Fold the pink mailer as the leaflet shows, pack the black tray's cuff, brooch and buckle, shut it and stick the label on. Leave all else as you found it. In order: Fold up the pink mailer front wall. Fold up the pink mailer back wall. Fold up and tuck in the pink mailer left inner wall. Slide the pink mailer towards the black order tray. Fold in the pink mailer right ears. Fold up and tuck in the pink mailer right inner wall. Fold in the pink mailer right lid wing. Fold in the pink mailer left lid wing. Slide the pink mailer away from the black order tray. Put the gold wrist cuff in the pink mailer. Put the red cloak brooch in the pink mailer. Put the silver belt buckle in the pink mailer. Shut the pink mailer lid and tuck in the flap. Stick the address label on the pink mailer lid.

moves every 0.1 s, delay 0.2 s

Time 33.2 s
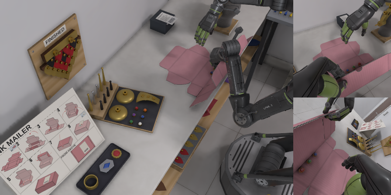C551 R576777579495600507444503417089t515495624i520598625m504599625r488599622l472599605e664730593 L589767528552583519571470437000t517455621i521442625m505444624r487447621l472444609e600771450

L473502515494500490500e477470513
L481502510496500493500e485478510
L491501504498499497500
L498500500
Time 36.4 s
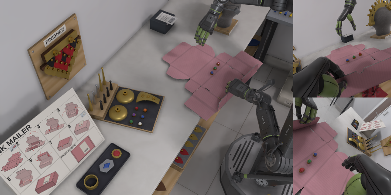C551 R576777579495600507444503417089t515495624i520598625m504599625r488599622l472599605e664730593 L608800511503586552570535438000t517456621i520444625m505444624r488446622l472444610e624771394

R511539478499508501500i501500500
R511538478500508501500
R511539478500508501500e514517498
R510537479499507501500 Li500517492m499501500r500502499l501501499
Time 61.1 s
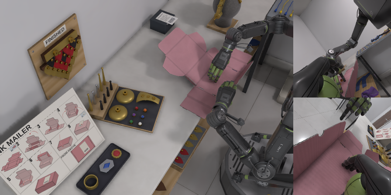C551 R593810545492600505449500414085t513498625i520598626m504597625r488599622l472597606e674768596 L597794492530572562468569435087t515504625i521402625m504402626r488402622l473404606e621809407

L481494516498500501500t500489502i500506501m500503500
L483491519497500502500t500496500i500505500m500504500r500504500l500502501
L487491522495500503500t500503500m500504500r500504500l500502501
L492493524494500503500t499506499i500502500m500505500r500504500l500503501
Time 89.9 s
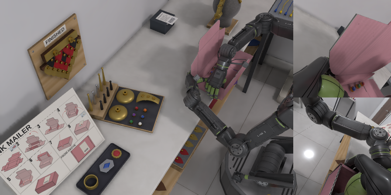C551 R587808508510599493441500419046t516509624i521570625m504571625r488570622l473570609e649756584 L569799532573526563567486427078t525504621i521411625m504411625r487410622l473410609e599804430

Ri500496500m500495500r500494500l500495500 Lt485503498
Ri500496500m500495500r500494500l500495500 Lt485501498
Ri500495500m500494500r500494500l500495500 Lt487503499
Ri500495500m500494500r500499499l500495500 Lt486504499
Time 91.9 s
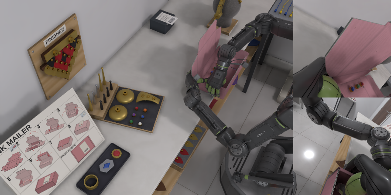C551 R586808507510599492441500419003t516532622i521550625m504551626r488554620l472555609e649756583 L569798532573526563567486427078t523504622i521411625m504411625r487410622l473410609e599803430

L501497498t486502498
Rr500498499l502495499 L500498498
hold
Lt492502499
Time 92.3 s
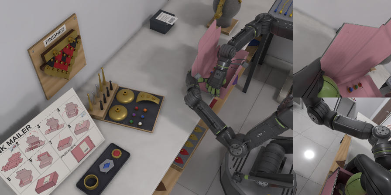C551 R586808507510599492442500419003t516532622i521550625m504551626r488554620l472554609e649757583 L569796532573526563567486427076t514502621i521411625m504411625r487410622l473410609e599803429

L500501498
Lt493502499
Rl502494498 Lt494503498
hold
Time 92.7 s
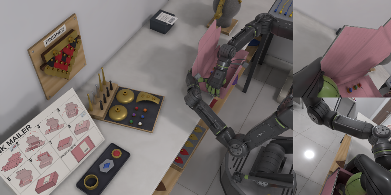C551 R586808507510599493442500419003t516532622i521550624m504551626r488554620l472554609e649756583 L569795532573525563567487427076t512502622i521411625m504411625r487410622l473410609e599803429

R501500503t504530486i498481490m501487493l502497499 Lt495503498
Rt503523491i499485492m501489494r500499500 L498499495499501505500
R501501503t502515495i499489495m500491496r500501500 L495496491497501509500t495503499
Rt501508498i499492497m499493497r500502501l501497499 L493494489497501511500t495503499
R501502503t501505499i500494498m500494497l501496499 L493493489497501512500
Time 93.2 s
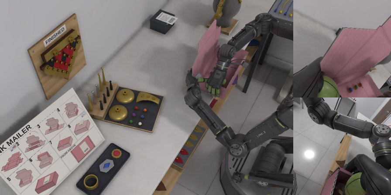C551 R586808507510599493442500419004t516532623i520550624m505551626r488554620l472554609e649756583 L569795531572529563568489427076t513502621i521411625m504411625r487410622l473410609e598803429

Rt501504499i500496498m501495497 L493499491498501509500
Rt501503499i500498499l502497499 L496506494t496509498
Rt501503499 L497511496
Rt501502500i500499500 L499515497t491511497
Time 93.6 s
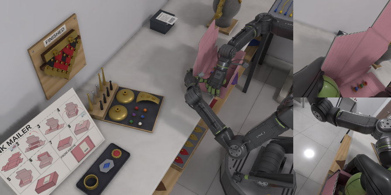C551 R586808507510599494443501418006t515529623i520549624m504551626r488556621l471553609e648756583 L567795529568539561568495427072t516498622i521411625m504411625r487410622l473410609e596801426

Rt501501500 L500517497t487506498
Rm500496498 L501519497t485506498
Rl501498499 L501517497t483505498
Rt501501500i500499499 L502514497
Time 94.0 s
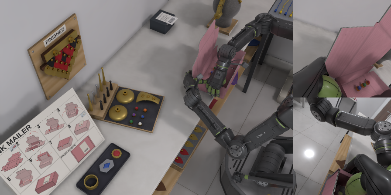C551 R586808507510599494442501418007t515528623i521550625m505551625r488556621l472554609e648756583 L566798528569539561568494427076t528502622i521411625m504411625r487410622l473410609e597801426

Lt474504499
Lt474504499
Lt472504499
Ri500500501 L502514498t473504499
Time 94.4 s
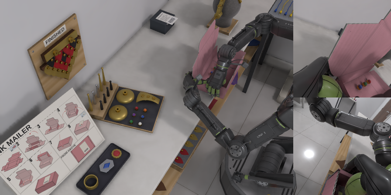C551 R586808507510599493442500419008t515528624i521550624m504551625r488556621l472554609e648756583 L566799528569539561568493427076t533502621i521411625m504411625r487410622l473410609e597801426

L502518498
Rt501501500i500499500m500497499 L503523497t472504499
Ri500498499 L503526497t468502499
Ri500500499m500496498 L503526498t467503500
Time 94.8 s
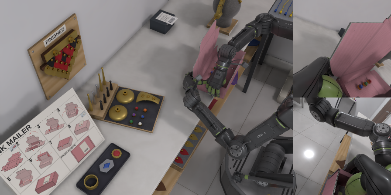C551 R586808507510599493442500419008t516528624i521550625m504551626r488556621l472554609e649757583 L565801528569539561568492427077t538503620i521411625m504411625r487410622l473410609e597802427

L504524498501501504500t461501500
Lt458500500
Ri500498500m500497499 Lt456499501
Rl502498499 Lt455499501
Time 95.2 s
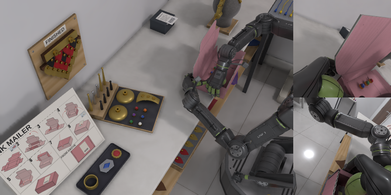C551 R586808507510599493442500419008t516528624i521550625m504551626r488556621l472554609e649757583 L565802528569539561569491428080t544506618i521411625m504411625r487410622l473410609e597802427

Ri500498499 Lt458500501
Ri500500499m500496498 Lt457499501
hold
Rl501498499 Lt456498501
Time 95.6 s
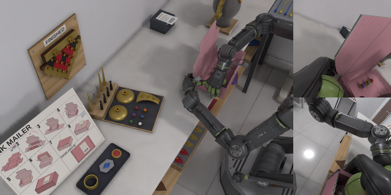C551 R586808507510599493442500419008t516528624i521550625m504551626r488556621l473555609e649757583 L565802528569539561568490428080t544506618i521411625m504411625r487410622l473410609e597802427

Lt455498501
Lt453498500
Lt452497500
Ri500499500l500498499
hold
Lt454497500
Lt450496499
Lt450498499
Lt453496500
Lt450498500
Lt454495500
Lt454497501
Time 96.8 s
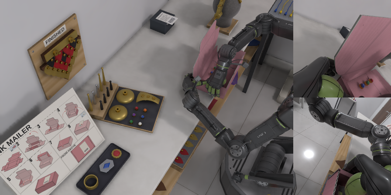C551 R587808507510599493441500419008t516528624i521550625m504551626r488556621l472555609e649757583 L565802528569539561568490428080t543506618i521411625m504411625r487410622l473410609e597802427

Lt454495500
Lt454497500
Lt455496501
Rl501498500
Lt456495501
Lt450493500
Rl501497499 Lt455493501
Rt500501500 Lt454494501
Rt500502500i500498500m501495498l501496499 L504520498502501505500t452491500
Rt501514496i499491496m501491495r500498499l501496499 L504513500501496497500t455493501
Rt503528489i498483492m501487493r500497499l502495498 L504504501499489488500t455492501
Rt504535484i498480489m501485491r500496498l502494498 L503496502498486483500t460491500
Ri498482490 L501491502498486481500t468491499
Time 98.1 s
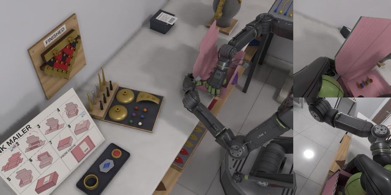C551 R587808507510599493441500419006t516529624i521549625m504551626r488556621l472554609e649757583 L565802528570536562570487429078t539504620i521411625m504411625r487410622l473410609e597802426

Rt504537482i497479489m499483491r500498499 L490493487500489487500t473490497
Rt504532486i498482492m499485493l501496499 L477497466t482491497
Rt502514496i499492497m500493497r500499500l501498499 L470500452t486493497
Rt500499500i500501499m501500499r500501500l501500500 L472503449t493493499i500503500m500503500r500503500l500502500
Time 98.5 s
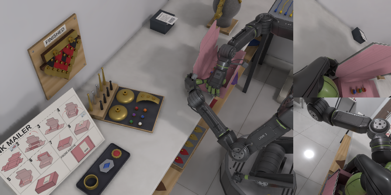C551 R586808508510599493442500419004t515530623i521548624m505550625r488553620l472554609e649757583 L564797527565521573575464444072t508498622i521411625m504411625r487410622l473410609e599803423

Rt499497500i500505500m501504499r500504500l499505500 L490494459502508508500t515494504i500504500m500502500
R502499500t499503500i500501500m501500500r500499500l499502501 L509489469502518517500t519501504i500502500m500502500
R502484500t499502500i500499500m500501500r500501500l499501500 L518486474502522522500i500501500m500502500
R501465500t500497499i500502499m501504500r500504500l500504500 L520485474502523523500t507503501l499499500
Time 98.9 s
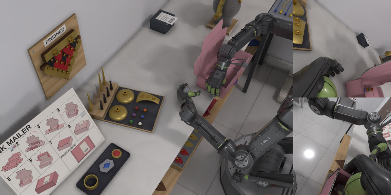C551 R586809508510599493441501419009t516527624i521551624m505551625r488555620l472554609e649757584 L555796506568525569574471439061t505490623i521414625m504413625r487413622l474414610e598798411

R501455500t500486499i501520500m501522499r500514501l500518500 L521486474501523523500m500501500
R502454500t500495500i500515500m500511500r500507501l500507500 L521486475501523523500
R506467509498504499500t500489501i500520501m499517500r500512501l500513501e506481509 L522486475502523523500l499497499
R511483520496509497500t500483501i499522500m498520500r500522501l499520500 L522486475502523523500t500496500i500503500m500504500r500504500
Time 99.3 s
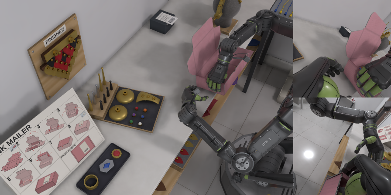C551 R586797508510599493441500419016t516524623i521554624m506557625r488559620l472560609e649751585 L563792495574546548558492419063t515492624i521414625m504414625r487413622l473415610e596794407

R515492525494512495500t500486500m499518500l500519500 L522487477501522522500t500495500i500505500m500505500r500505500l500506499
R516493526494513495500t500494500i500512500m499513500r500514500l501512500 L521486481501522522500m500505500r500505500
R516494525495513495500r500505500l502504500 L517489493502523522500t500496500i500505500m500505500r500505500
R516494525495512495500l501503500 L513491508502523522500t500501500i501500500m499500500l499500499
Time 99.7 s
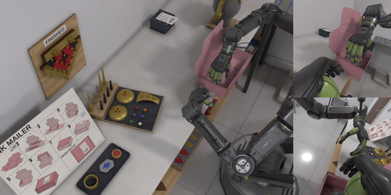C551 R591787516513598485430499429063t516506624i521584625m505583625r488583622l471584610e658746593 L573787482564573523522510403056t515489624i521418625m504418625r487417622l473417611e592789401

R515495525494512495500l500503499 L510493518501522522500t500491500i500505500m500502500
R515494526494512495500t500498500i500502500m500503500r500503500l500504499 L510493521501522522500t500498500i500502500
R516494528495513495500t500490500i500510500m500510500r500511500l500509497 L510493521502522522500t500489499i500506500m500504500e483487524
R518495530494514495500m500510500 L511493520502522522500t500501500i500499500m500501500e482480517
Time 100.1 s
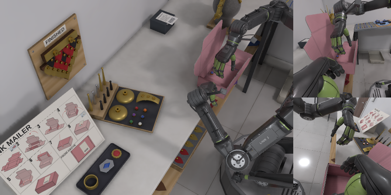C551 R597785525516596475419499441063t515508624i521586625m504585625r488586622l473587610e667747599 L577784484545589507489514402052t515487625i521420625m504420625r487421622l473419609e587786407

R519497536493517494500l500506498 L511494520502522523500i500499500e482480517
R521500543492520492500 L511495520502521522500e483481517
R521499548491521492500 L516502530501514515500e488489524
R522500548490521492500 L522513542
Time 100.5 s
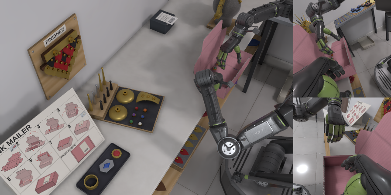C551 R604783538517591463408501461082t515499624i521595625m504595625r487596622l473596607e683746605 L580783493513599499453506412044t515482624i521423625m504422625r487421622l472419609e579779416

R522501548490521492500 L514531537
R521501547491521492500t500497500i500503500m500503500r500503500l499504498 L500546522
R517502544492521492500t500492499i500507500m500508500r500508500l499507496e534494498 L494542508501500500500
R513504541491522491500 L495528501
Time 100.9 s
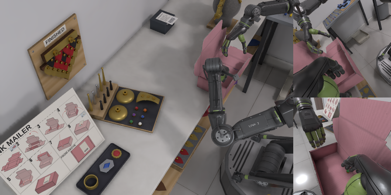C551 R613783559512582445401509492083t515498624i521596625m504596625r487596622l473595607e704746607 L586789508499600499442499419047t515484625i521422625m504422625r487421622l472419609e576779427

R509505539491522492500i500504500 L497519500
R506507539491521492500 L497517500
R503508538491521492500 L498510500
R499509535491521492500t500499500i500502499m500502500r500502500l499505498
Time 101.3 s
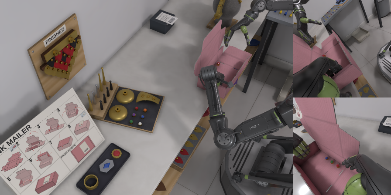C551 R618784577501573431405522522096t515490623i521603625m504603625r487604622l473599605e717745606 L584803510499600500442499419047t515484625i521422625m504422625r487421622l472419609e580785426

R482510524494515494500t500498500i500503499m500503500r500503500l499505497 L500500499500500500500
R461511511498507497500 Lt500496500i500504500m500504500r500504500l500504500
R465508502i500503499l500502499 Lt500495500i500505500m500505500r500505500l500506500
R485503499 Lt500495500i500505500m500505500r500505500
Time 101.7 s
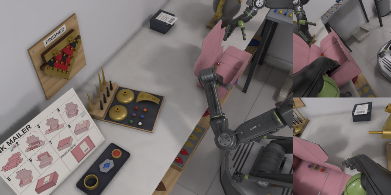C551 R615788592488564424418537544096t515489623i521603625m504605625r487606622l472602603e717746606 L583806511499600500442499419047t515484625i521422625m504422625r487421622l472419609e581786426

Lt500495500i500505500m500505500r500505500l500506500
Lt500496500i500505500m500505500r500505500l500506500
Lt500496500i500506500m500505500r500505500
L500499499t500495500i500506500m500505500r500505500l500505500
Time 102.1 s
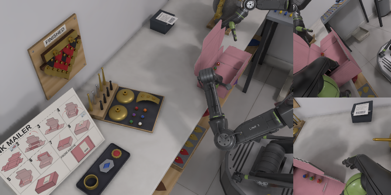C551 R606791593488564424419538545096t515488623i521606624m504606625r487607622l472605602e708748607 L583806511500600500442499419036t515479625i521427626m504427625r487427622l472425609e581786426

Lt500495500i500506500m500505500r500505500l500505500
Lt500495500i500506500m500505500r500505500l500505500
Lt500495500i500506500m500505500r500505500l500505500
Lt500495500i500506500m500505500r500505500l500505500
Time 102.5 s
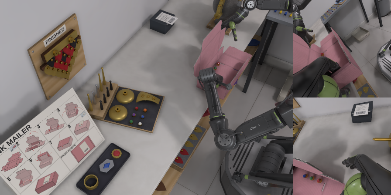C551 R606791593488564424419537545096t515488623i521606624m504606625r487607622l472604602e708748607 L583806511500600500442499419024t515473625i521434626m504434625r487433622l472432609e581786426

Lt499495500i500507500m500505500r500505500l500505500
Lt499495500i500507500m500505500r500505500l500505500
Lt500495500i500507500m500505500r500505500l500505500
Li500502499m500505500r500505500l500505500
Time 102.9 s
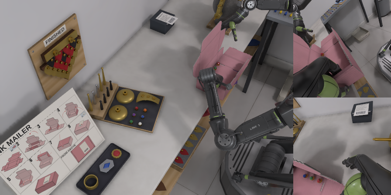C551 R606791593488564424419537545096t515488623i521606624m504606625r487607622l472604602e708748607 L583806511499600500442499419012t515468625i521441626m504440625r487439622l472438609e581786426

Lt500499500m500506500r500505500l500505500
Lt500493498i500506498m500502499r500509500l500507500
Lt502476491i499515495m500505497r501503499
Lt505461480i498522491m501508494r501505498
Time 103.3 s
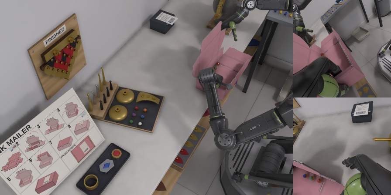C551 R606791593488564424419537545096t515488623i521606624m504606625r487607622l472604602e708748607 L583806511499600500442499419007t515466625i521444626m504444626r487444622l472444609e581786426

Lt507454473i497525488m501510494r502507497l501502499
Lt506456474r501506497l501503499
Li497527487m500510495
Lt505457475i497527486r501506497l501502499
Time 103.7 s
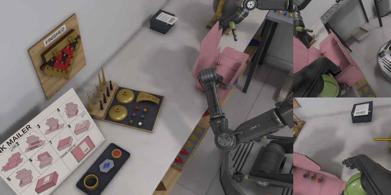C551 R606791593488564424419537545096t515488623i521606624m504606625r487607622l472604602e708748607 L583806511499600500441499419003t516464625i522446626m505446625r487447622l472448609e581786426

Lr501505498
hold
hold
hold
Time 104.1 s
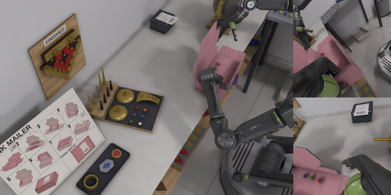C551 R606791593488564424419537545096t515488623i521606624m504606625r487607622l472604602e708748607 L583806511500600500441500419003t516464624i521446626m504446624r488448621l473450609e581786426

hold
R500498498 L499500499
hold
hold
hold
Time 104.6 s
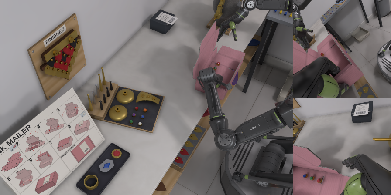C551 R606790593488564424419537545096t515488623i521606624m504606625r487607622l472604602e708748607 L583806511500600500441500419003t516464624i521446626m504446625r488448622l473450609e581786426

B500505500
B500515500
B500527500
B500538500
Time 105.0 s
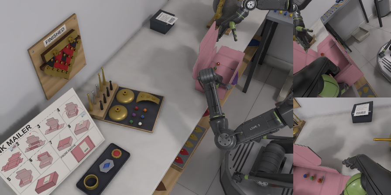C551 R606790593487564424419537545096t515488623i521606624m504606625r487607622l472604602e708748606 L583806510500600499442499419003t516464624i521445626m504446625r488448622l473450609e581786425

Lt504457475i498528485l501500500 B500548500
B500556500
B500561500
B500564500
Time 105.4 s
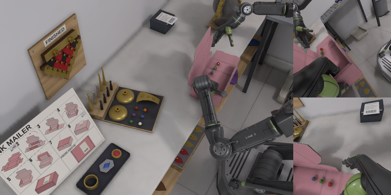C551 R598790579487564424419537545096t515488623i521606624m504606625r487607622l472604602e699748593 L574806497500600500442500419003t516464624i521445626m504447624r488448622l473450608e572786412

B500563500
B500562500
B500558500
Lt503457475i497528486m501509496l499500500 B500551500
